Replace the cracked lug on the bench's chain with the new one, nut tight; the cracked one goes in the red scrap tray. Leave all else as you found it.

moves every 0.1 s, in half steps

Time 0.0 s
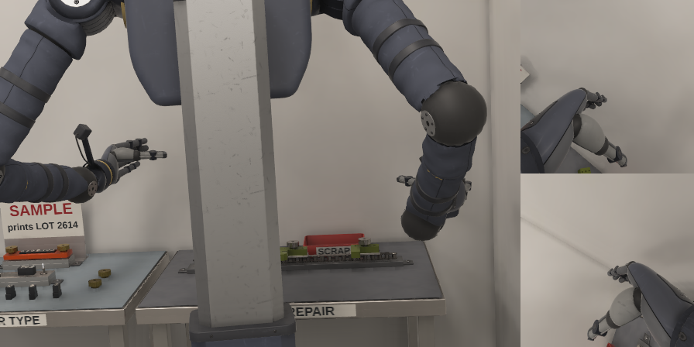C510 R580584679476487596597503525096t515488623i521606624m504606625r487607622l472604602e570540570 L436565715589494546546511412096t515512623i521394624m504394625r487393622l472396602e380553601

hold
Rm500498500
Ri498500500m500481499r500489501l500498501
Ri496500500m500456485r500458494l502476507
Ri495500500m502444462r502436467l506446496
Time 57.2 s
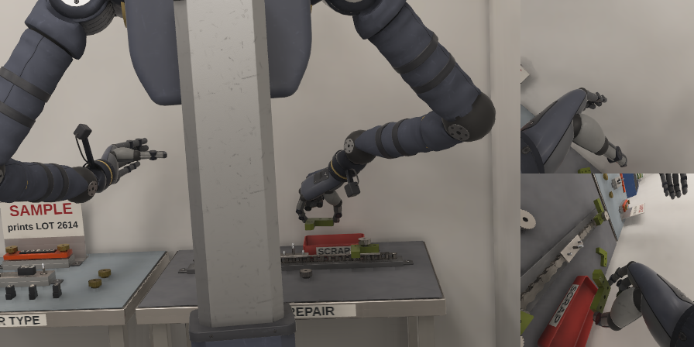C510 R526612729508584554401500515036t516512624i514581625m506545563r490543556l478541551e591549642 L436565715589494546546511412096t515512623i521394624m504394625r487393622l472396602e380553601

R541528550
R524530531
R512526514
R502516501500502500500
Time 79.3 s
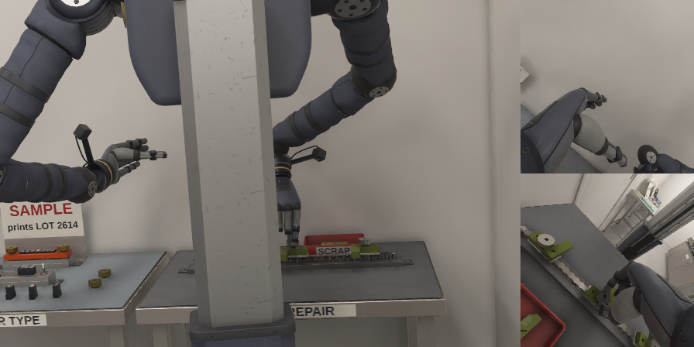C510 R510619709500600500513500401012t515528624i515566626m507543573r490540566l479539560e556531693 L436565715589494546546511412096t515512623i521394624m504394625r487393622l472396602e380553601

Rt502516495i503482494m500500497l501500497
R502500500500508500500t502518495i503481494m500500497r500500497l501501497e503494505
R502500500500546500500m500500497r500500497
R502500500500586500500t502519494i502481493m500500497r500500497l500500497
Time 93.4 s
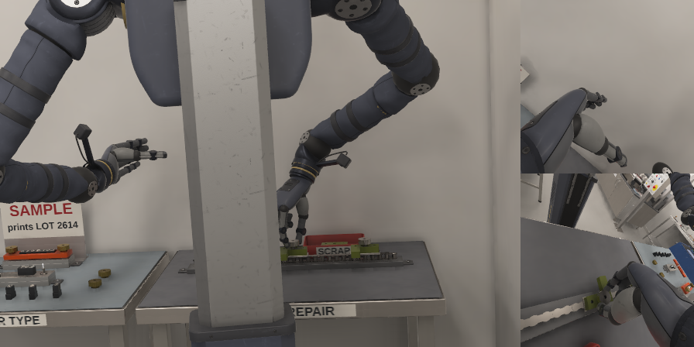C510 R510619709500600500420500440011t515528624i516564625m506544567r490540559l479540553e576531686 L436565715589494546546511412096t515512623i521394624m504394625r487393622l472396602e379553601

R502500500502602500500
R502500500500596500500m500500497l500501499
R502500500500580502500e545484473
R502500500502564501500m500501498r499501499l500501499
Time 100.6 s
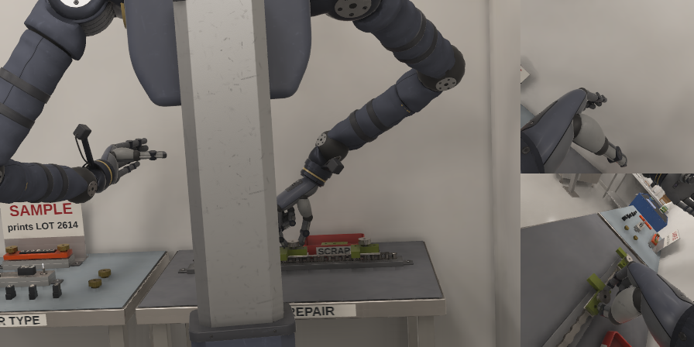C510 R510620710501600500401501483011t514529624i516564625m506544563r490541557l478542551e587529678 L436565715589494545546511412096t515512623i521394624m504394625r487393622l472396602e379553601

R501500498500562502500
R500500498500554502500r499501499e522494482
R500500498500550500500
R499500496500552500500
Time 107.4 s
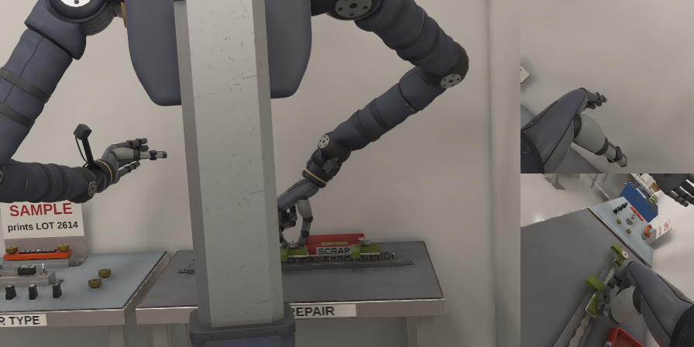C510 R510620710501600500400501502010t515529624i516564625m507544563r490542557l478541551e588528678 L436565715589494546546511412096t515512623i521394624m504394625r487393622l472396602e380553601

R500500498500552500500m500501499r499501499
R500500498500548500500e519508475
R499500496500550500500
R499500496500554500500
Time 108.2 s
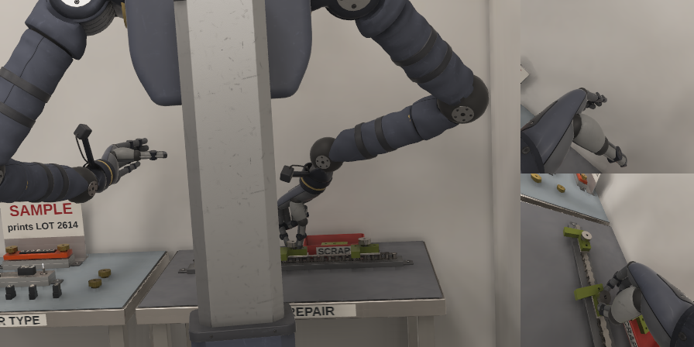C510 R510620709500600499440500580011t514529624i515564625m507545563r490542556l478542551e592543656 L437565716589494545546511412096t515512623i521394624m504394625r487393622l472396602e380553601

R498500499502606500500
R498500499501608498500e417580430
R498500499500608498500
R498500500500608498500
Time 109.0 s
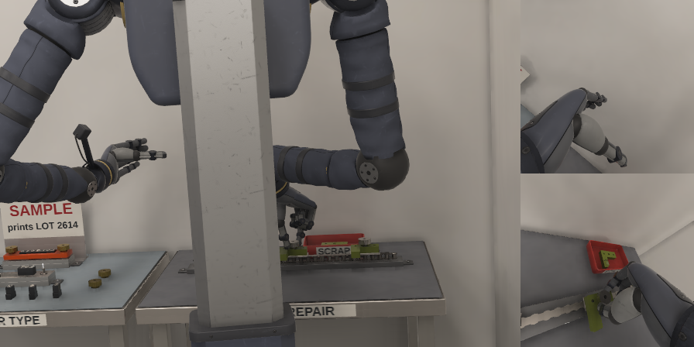C510 R510620709499600500574500567012t514528624i515565625m507545563r490543556l478542551e551568636 L436565715589494546546511412096t515512623i521394624m504394625r487393622l472396602e380553601

R498500499500512498500t500498500i501501500r500499500
Rt500497500i500502500
Rt500496500i500503500
hold
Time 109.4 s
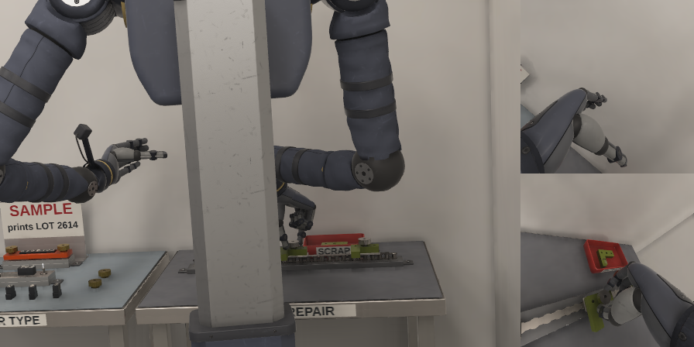C510 R510620709500600501576500565016t514525624i515567625m507545563r490542556l478542551e549569636 L437565715589494546546511412096t515512623i521394624m504394625r487393622l472396602e380553601

R498500500498498500500
R500500500500466500500t501499500i500501500m500499505r500500503l500500503
R502500501500424500500i500501500m500498507r500499504l500499503e594482506
R504500499500398500500i500502500m499499508r500499507l501498506
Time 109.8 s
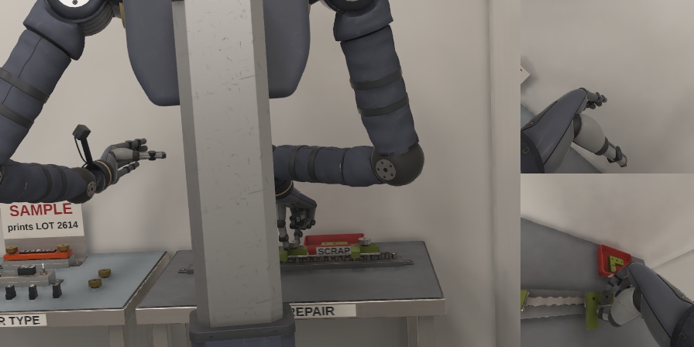C510 R509620710500600500546500589018t514523624i515569625m507544568r490541559l478541554e558567636 L436565715589494546546511412096t515512623i521394624m504394625r487393622l472396602e380553601

R504500499500392500500m499500506
R500500498500392500500m500500502r500499504l500500503e616438537
R498500499499390502500m500500502r500500502l500500502
R498498499499390502500m500500502r500500502l500500502
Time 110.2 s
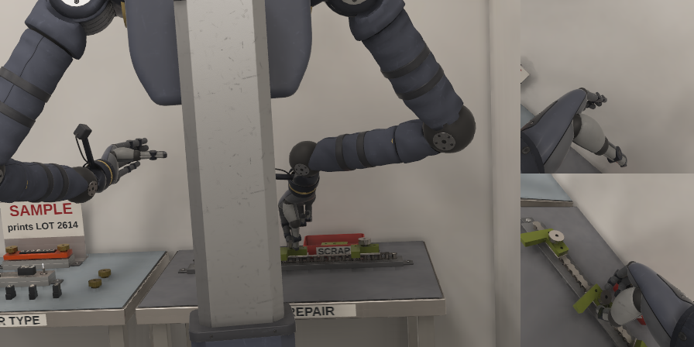C510 R509620709501600500465501594019t514523624i515571625m506543572r490540564l478540558e583554644 L436565715589494546546511412096t515512623i521394624m504394625r487393622l472396602e380553601

R500498498499392502500r500500502l501499502
R502498501499406502500m500500502
R505498503499426502500e525424586
R502500501499436502500
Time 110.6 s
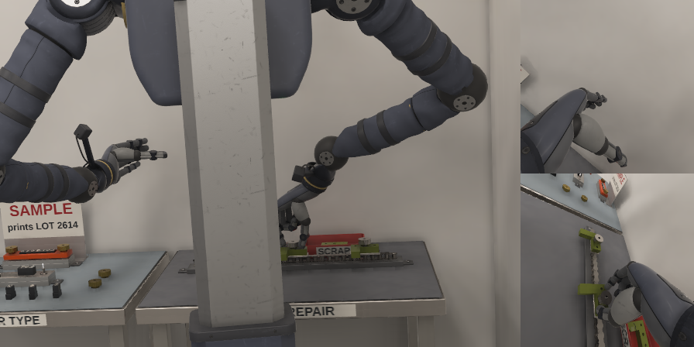C510 R510620709501600500415501553019t514523624i515571625m506543574r490540566l479539560e593538662 L437565715589494546546511412096t515512623i521394624m504394625r487393622l472396602e380553601

R500500500499440502500
R500498502500446502500
R503498503500452500500
R503498503500454500500
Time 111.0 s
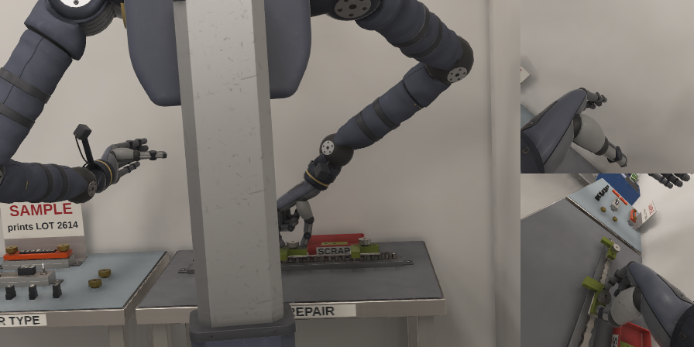C510 R510620709500600500401500516019t514523624i515571625m506543574r490540566l479539560e591525677 L436565715589494546546511412096t515512623i521394624m504394625r487393622l472396602e380553601

R500498500500452500500e484506510
R498500499498438500500e476534496
R500500498498418500500
R498500499500402500500
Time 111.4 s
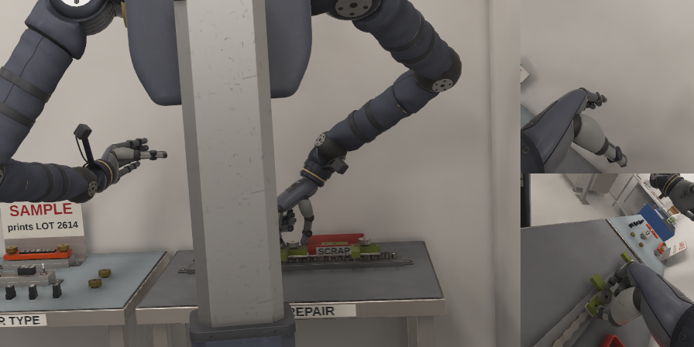C510 R510620709500600500407500463019t514523624i515571625m506543574r490540566l479539560e585529679 L437565715589494546546512412096t515512623i521394624m504394625r487393622l472396602e380553601

R499500502500396500500
R499500502500392500500
R499500502500392500500e412496551
R500500500501392498500
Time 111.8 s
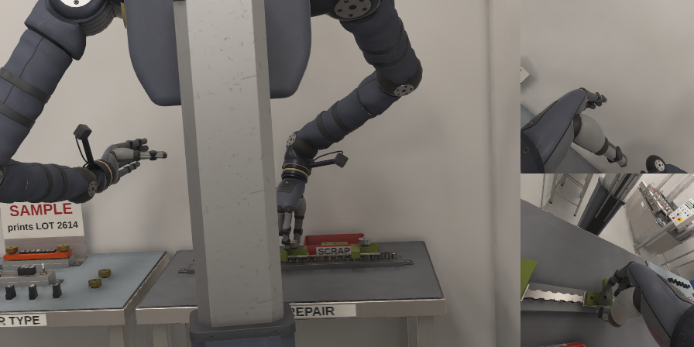C510 R509620709499600500463499407019t514523624i515571625m506543574r490540566l479539560e568531689 L436565716589494546546511412096t515512623i521394624m504394625r487393622l472396602e380553601

R502498501501390498500
R502500501501412498500
R501500504501456498500
hold
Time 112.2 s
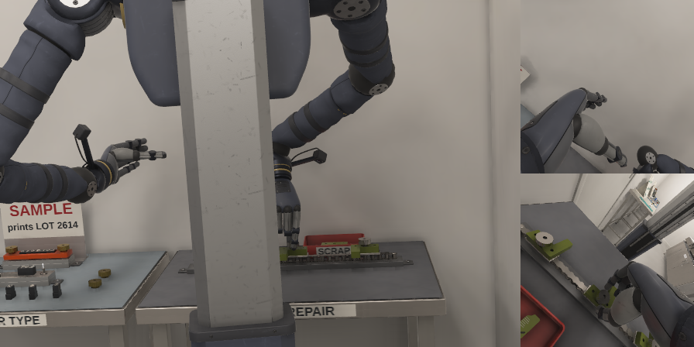C510 R509620709499600500513500401019t514523624i515571625m506543574r490540566l479539560e555530694 L436565715589494546546511412096t515512623i521394624m504394625r487393622l472396602e380553601

R502500501501498498500
Rt501504500i500496500
hold
Rt500504500i499496500
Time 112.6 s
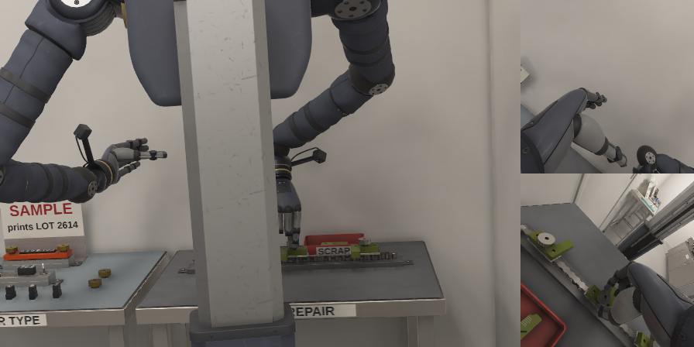C510 R510620709500600500513500401014t515526624i516568625m506543574r490540566l479539560e555530695 L436565715589494546546511412096t515512623i521394624m504394625r487393622l472396602e380553601

R500500500t500503500i500496500
Rt500503500i500495500
Rt500501500
Rt501507498i501492498m500500499r500500499l500500499
Rt501516495i502484494m500500497r500500497l500500497
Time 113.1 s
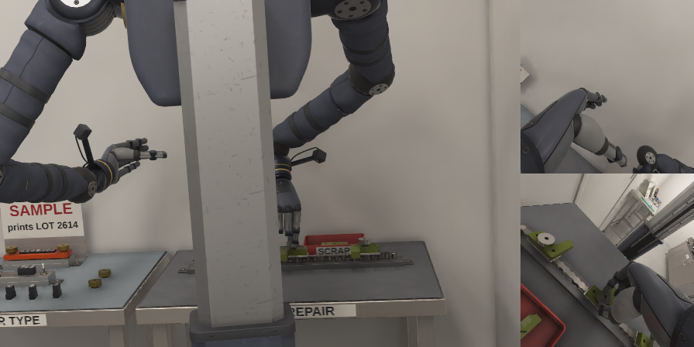C510 R510620709500600500513500401011t515528624i515565626m506543574r490540566l479539559e555530695 L436565715589494546546511412096t515512623i521394624m504394625r487393622l472396602e379553601

Rt503524492i504477491l501500497
Rm500500497r500500497
R500500500500522500500m500500497r500500497l501501497e512496499
R500500500500564500500m500500497
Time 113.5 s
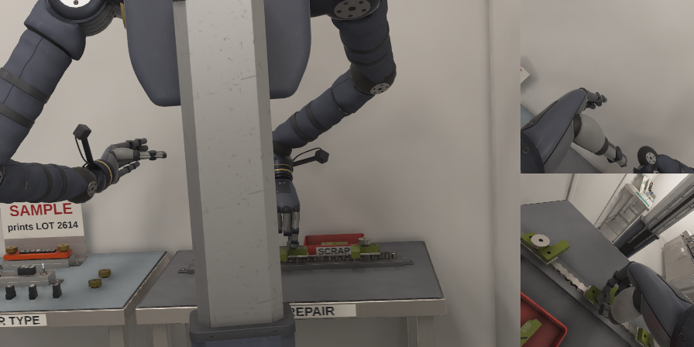C510 R509620709500600500506500400010t515529624i517564625m506543570r490540562l479539556e556530695 L436565715589494546546511412096t515512623i521394624m504394625r487393622l472396602e379553601

R502500500500596500500m500500497r500500497
R502500500500606502500m500500497r500501497l500500498e586506462
R502500500500608502500
R502500500500608502500t504523492m500500497r500501497l500500498
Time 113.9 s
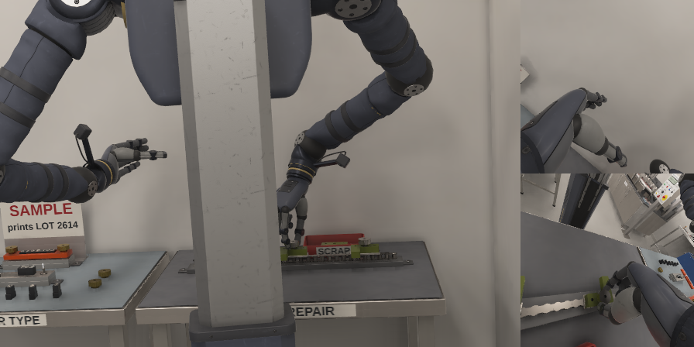C510 R510620710500600500435500424010t514529624i517564625m506543567r490541559l479540553e573531687 L437565715589494546546511412096t515512623i521394624m504394625r487393622l472396602e380553601

R501500498500604502500e582494449
R501500498500598500500
R501500498500590500500t505523492m500501498r500501499l500501499
R501500498502574501500
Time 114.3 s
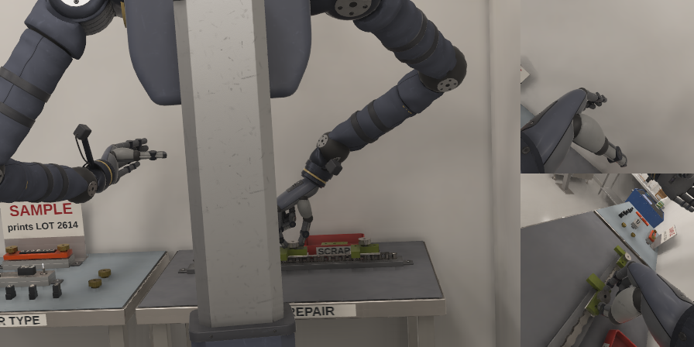C510 R510620710501600499401501489010t514529624i517564625m506544564r490541557l479540552e587529677 L436565715589494546546511412096t515512623i521394624m504394625r487393622l472396602e380553601

R500500498502560501500
R499500496500554500500m500501499r499501499l500501499
R499500496500552500500e518518465
R497500497500556502500
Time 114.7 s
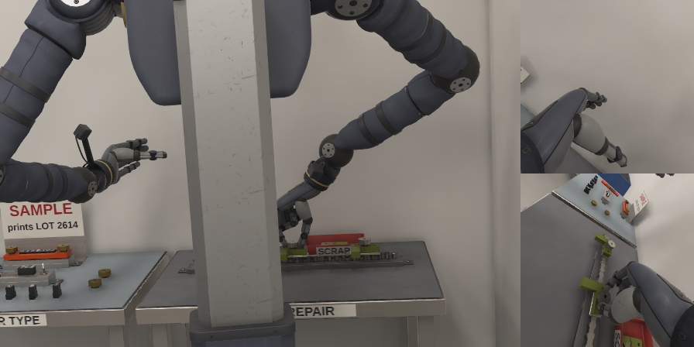C510 R510620710500600499407500537011t514529624i517564625m506545563r490542556l478542551e592530672 L436565716589494546546511412096t515512623i521394624m504394625r487393622l472396602e380553601

R497500497500560502500
R497500497502562500500t507523492r500501500
R497500497501570498500
R496500499500588498500
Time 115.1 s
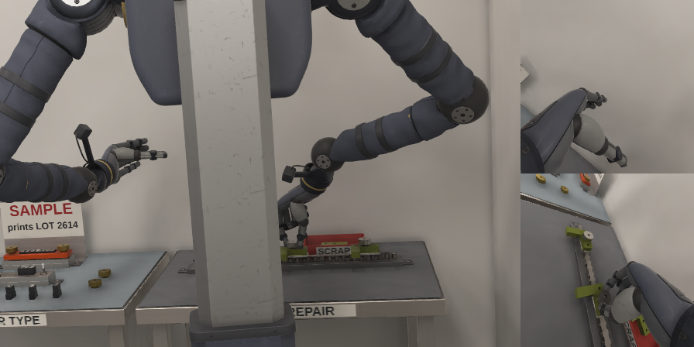C510 R510620709500600499437501578011t512529624i517564625m506545563r490543556l478542551e592543655 L437565716589494545546511412096t515512623i521394624m504394625r487393622l472396602e380553601

R498500499502594500500
R500498498504578499500t510523492e445562437
R497500497502560500500t512523492
R498500499500554498500
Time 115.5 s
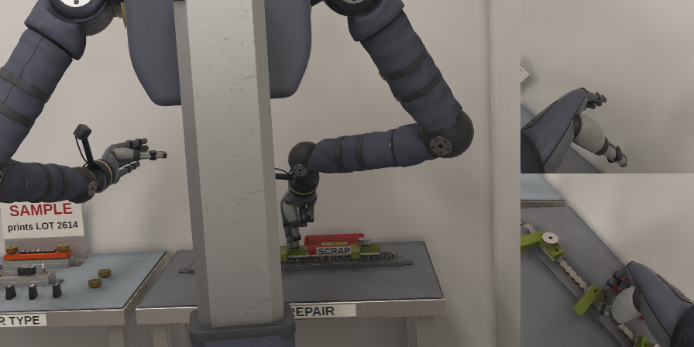C510 R510620709499600500487500599010t512530624i518564625m506545563r490543556l478542551e582556641 L436565715589494546546511412096t515512623i521394624m504394625r487393622l472396602e380553601

R498500500500554498500
R500500500500554498500
R500500500500554498500t513523492i501479492e440530484
R498500499500554498500
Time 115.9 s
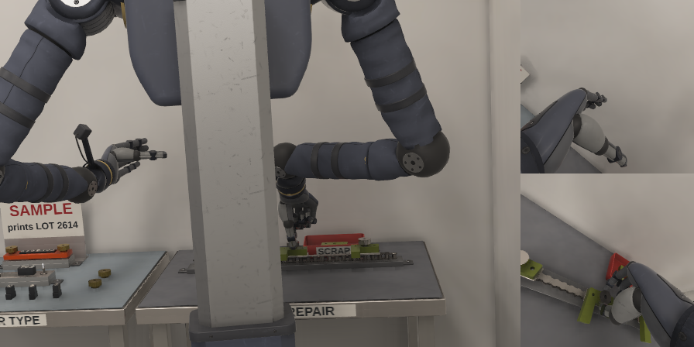C510 R510620709499600500522500597010t511529624i518564625m506545563r490543556l478542551e569563636 L436565715589494546546511412096t515512623i521394624m504394625r487393622l472396602e380553601

R498500499500554498500
R498500499500554498500
R494500499500552498500
R492500502500552498500t514524491i502480493e435512506
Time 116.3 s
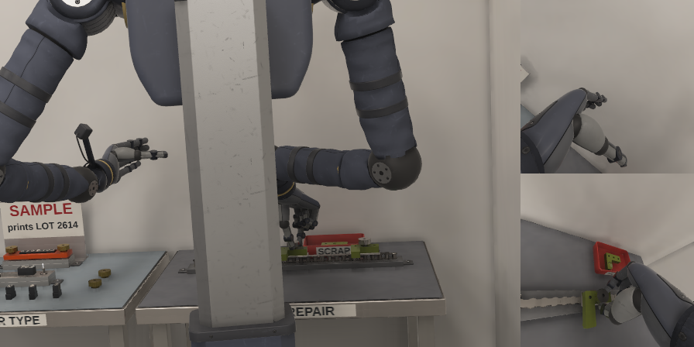C510 R511620708500600500563500578008t513531623i515563624m506545562r490543556l478542551e556568634 L437565715589494545546512412096t515512623i521394624m504394625r487393622l472396602e380553601

R489498505500544500500t508513497i502490497
R489498507500526500500t500501500i501500500
R491498506500512500500t499498500i501501500
Rt500497500i500502500
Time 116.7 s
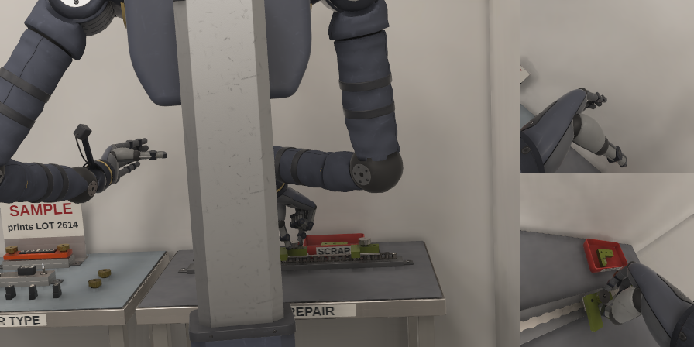C510 R510620709500600500576500566012t511529624i516566625m506545562r490543556l478542551e548569635 L436565715589494546546511412096t515512623i521394624m504394625r487393622l472396602e380553601

Rt501496500i500503500
R498500500t501496500i500503500
hold
R500492500t501492500i500507500m500499503r500498502l500499502
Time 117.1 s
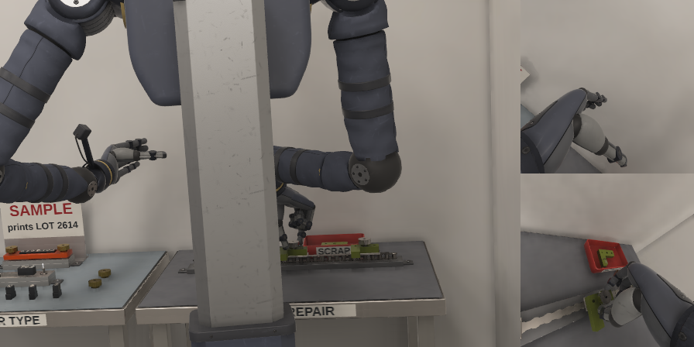C510 R510620709500600500576500565018t512524624i516569625m506545562r490543556l478542551e548569635 L436565715589494546546511412096t515512623i521394624m504394625r487393622l472396602e380553601

R500476498502498500500t502485500i499515500m500498507r500498504l500499503
R501466498504492501500t502481500i499519500m500499508r500498507l501498506
R502466493510482500500t502486500m500499507l500499504
R503466489516474498500i500507500m500500505r500500503
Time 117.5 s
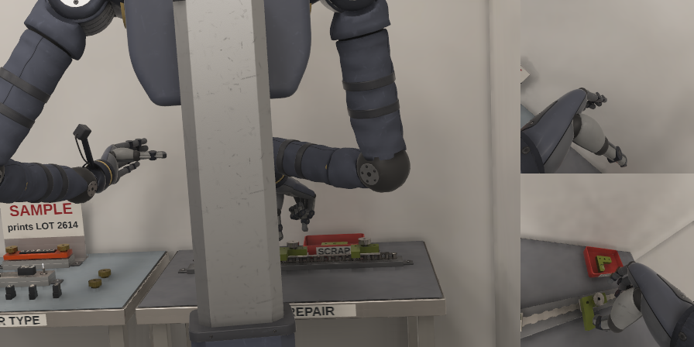C510 R510612709500600506569496572045t514506624i515588625m506543571r490541563l478540556e551569633 L436565715589494546546511412096t515512623i521394624m504394625r487393622l472396602e380553601

R504468484518470498500r500500502l500500502
R504472484518468498500m500500502r500500502
R505472486518468498500e565482488
R505470488518468498500r500500502l501500502
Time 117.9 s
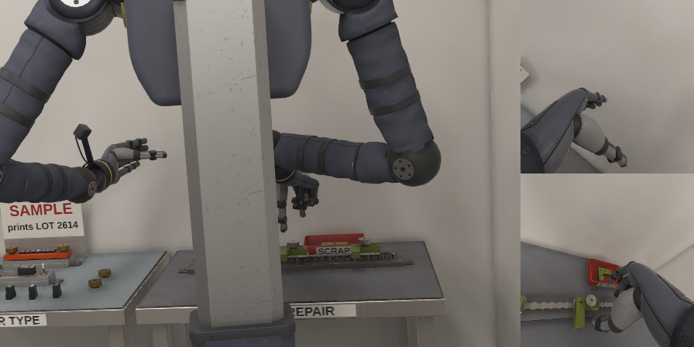C510 R511606706499598520549483585047t515505624i515589625m506543574r490541565l478540558e564566629 L436565715589494545546511412096t515512623i521394624m504394625r487393622l472396602e380553601

R505472488518468500500t500500501
R505472486518468500500
R504472484518468498500
R505470486520468497500
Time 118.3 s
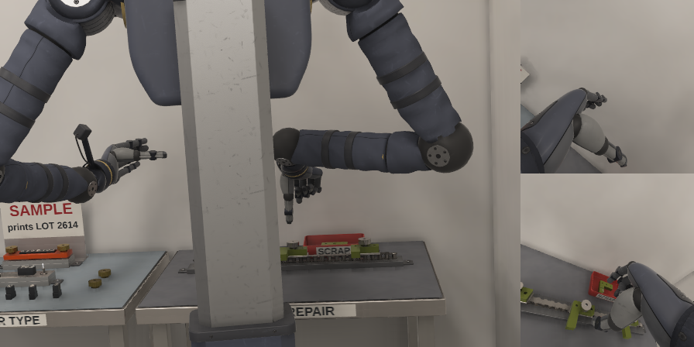C510 R512599703495594532527470592047t514504625i515589625m506543574r490541566l479540559e578560627 L436565715589494545546511412096t515512623i521394624m504394625r487393622l472396602e380553601

R505472486520468499500l500499500
R506472490518470500500
R506474490516472498500e555460505
R504480491514476499500
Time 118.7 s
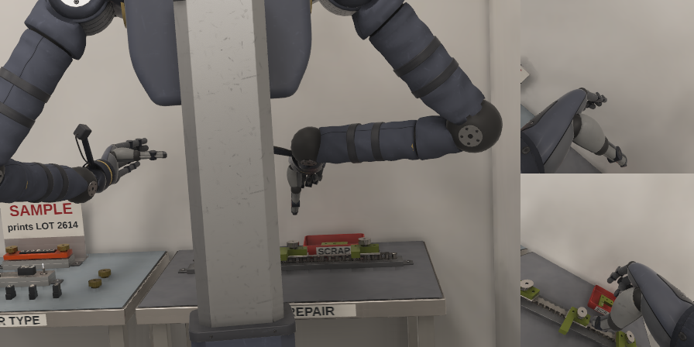C510 R512593702488590542508459591047t514504625i515589625m506543574r490541566l478539559e590552626 L436565715589494545546511412096t515512623i521394624m504394625r487393622l472396602e380553601

R502486493510482500500
R501492496506488501500
hold
R500500500500500500500
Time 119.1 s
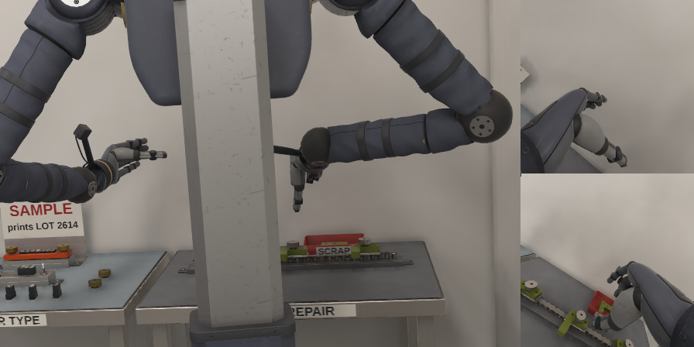C510 R513591701484588545499454589047t514504625i515589625m506543574r490541566l478539559e595548626 L436565715589494546546511412096t515512623i521394624m504394625r487393622l472396602e380553601

R500500500
hold
hold
hold
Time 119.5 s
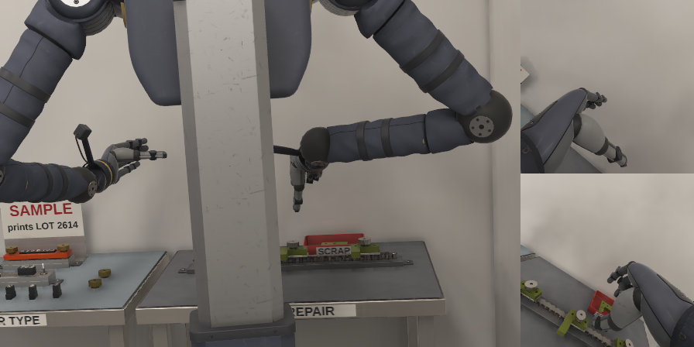C510 R513591701484588545499454589047t514504625i515589625m506543574r490541566l478539559e595548626 L436565715589494546546511412096t515512623i521394624m504394625r487393622l472396602e380553601

hold
hold
hold
hold
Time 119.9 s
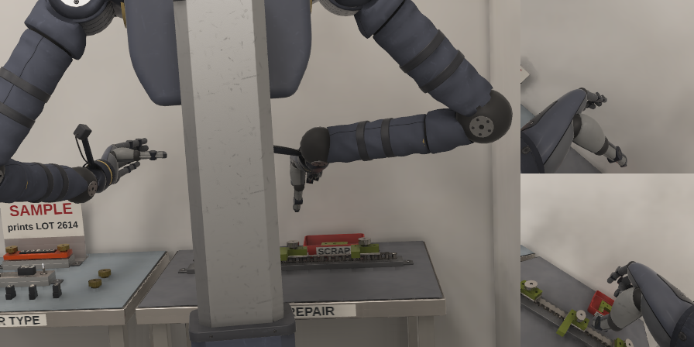C510 R513591701484588545499454589047t514504625i515589625m506543574r490541566l478539559e595548626 L436565715589494546546511412096t515512623i521394624m504394625r487393622l472396602e380553601

done
